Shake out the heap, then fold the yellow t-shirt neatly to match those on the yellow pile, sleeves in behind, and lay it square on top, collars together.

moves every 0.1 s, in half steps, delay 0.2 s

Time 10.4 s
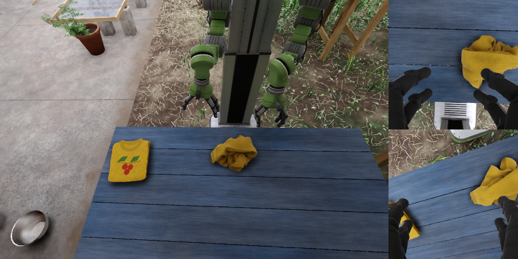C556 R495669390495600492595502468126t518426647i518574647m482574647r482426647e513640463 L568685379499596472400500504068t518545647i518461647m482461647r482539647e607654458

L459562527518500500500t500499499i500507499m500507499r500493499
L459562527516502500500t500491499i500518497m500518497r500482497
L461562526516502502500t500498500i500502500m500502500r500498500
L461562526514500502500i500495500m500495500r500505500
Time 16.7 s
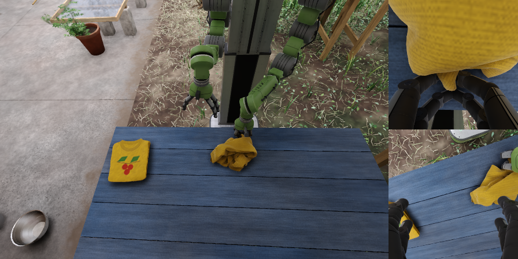C556 R495669390495600493595502468126t518426647i518574647m482574647r482426647e513640463 L548729392500600498400500504000t518502647i518487647m482495647r482505647e599662452

L502436500490500499500
L502434500490500499500
L504434500490500501500
L506436497490500499500
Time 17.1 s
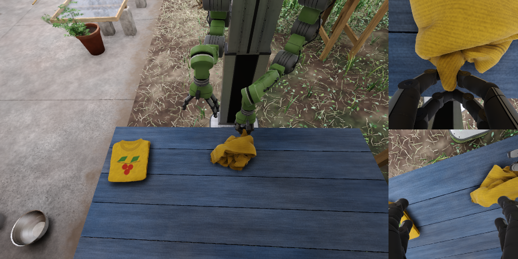C556 R495669390495600493595502468126t518426647i518574647m482574647r482426647e513640463 L549716392500600491400500505000t518502647i518487647m482495647r482505647e601660455

L507436493488500499500
L509438487484500500500
L512438483482500500500
L512438483482500500500
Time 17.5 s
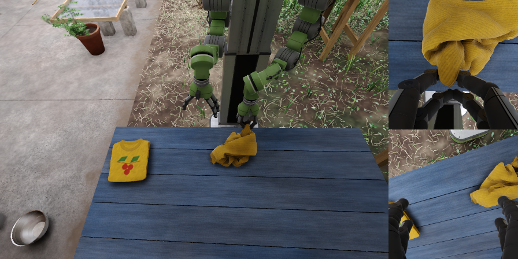C556 R495669390495600493595502468126t518426647i518574647m482574647r482426647e513640463 L550701390499598482400500505000t518502647i518487647m482495647r482505647e602657456

L512438483482500500500
L512440483482500500500
L512440485482500500500
L512438483480500500500
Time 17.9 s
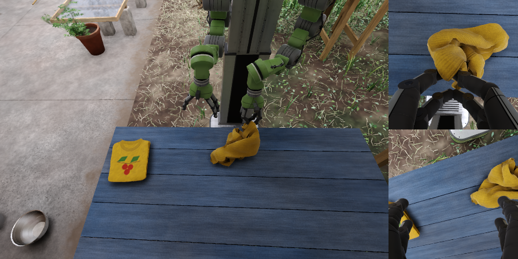C556 R495669390495600493595502468126t518426647i518574647m482574647r482426647e513640463 L552688385498595468400500505000t518502647i518487647m482495647r482505647e603655458

L512438483480500500500
L512440483482500500500
L512440485482500500500
L514438484482500500500
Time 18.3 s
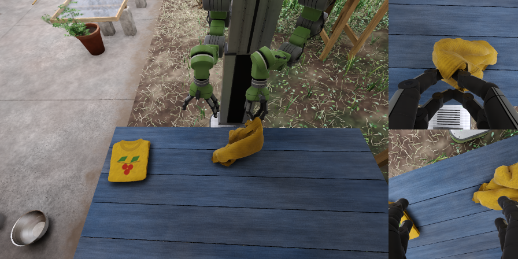C556 R495669390495600493595502468126t518426647i518574647m482574647r482426647e513640463 L555674381498589455400500505000t518502647i518487647m482495647r482505647e604653458

L512438483482500502500
L512438483480498502500
L512440483480498500500
L512440485482500500500
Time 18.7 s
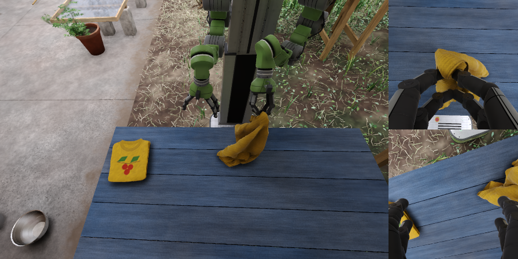C556 R495669390495600493595502468126t518426647i518574647m482574647r482426647e513640463 L557661376497582443400499505000t518502647i518487647m482495647r482505647e604651458

L512440485482500500500
L514438484482500500500
L516440484484500500500
L516438484484500502500
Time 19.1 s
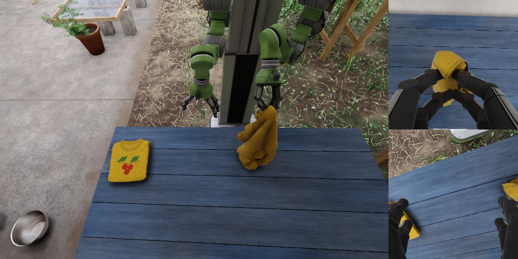C556 R495669390495600493595502468126t518426647i518574647m482574647r482426647e513640463 L560647372497574432400500505000t518502647i518487647m482495647r482505647e603649457

L516438484484500502500
L516440484484500500500
L517440486484500500500
L517440486486500500500
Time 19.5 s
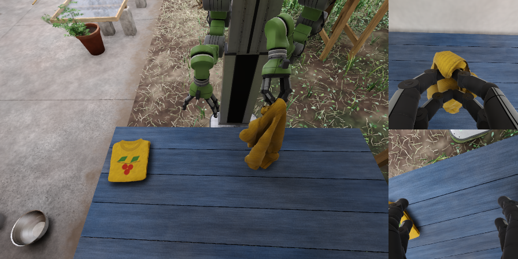C556 R495669390495600493595502468126t518426647i518574647m482574647r482426647e513640463 L563634367496565424400500505000t518502647i518487647m482495647r482505647e602647455

L516438484484498502500
L516438484484500502500
L517440486484500500500
L517438486484500500500
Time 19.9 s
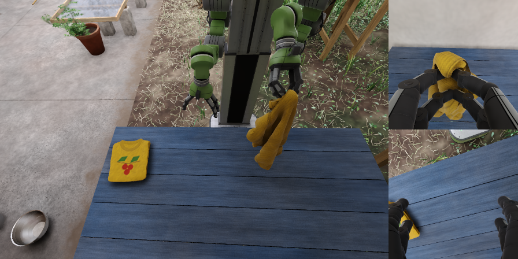C556 R495669390495600492595502468126t518426647i518574647m482574647r482426647e513640463 L566621363496556418400500505000t518502647i518487647m482495647r482505647e600644452

L517440486484500500500
L516440484484500502500
L516440484484500502500
L516438484484500500500
